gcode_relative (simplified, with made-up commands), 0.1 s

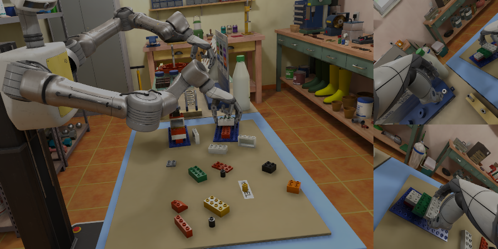R 737 -25 62, 0 0 -100, 98 -22 0, 57, tips 13 15 134, 26 88 136, 7 88 135, -11 46 60. L 684 273 228, 0 0 -100, -98 21 0, 44, tips 14 -21 134, 26 -81 135, 7 -81 135, -11 -44 71. Base. Camera 575 -1170 520, 0 93 -37, 99 -4 -9

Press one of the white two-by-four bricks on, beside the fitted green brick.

T1 G91 G1 X-0.1 Y0.2 Z-2.4 A0.0 B0.0 C0.0 S42.1
T2 G91 G1 X0.0 Y0.0 Z0.0 A0.0 B0.0 C0.0 S43.9
